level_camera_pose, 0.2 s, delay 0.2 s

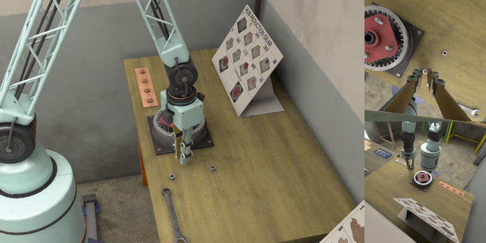R -12 1081 1092, 0 100 0, 53 -1 -85, 17. Camera 1938, -1 65 76, 100 1 0
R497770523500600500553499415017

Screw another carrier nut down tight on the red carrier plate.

R497762523500600500581500441012
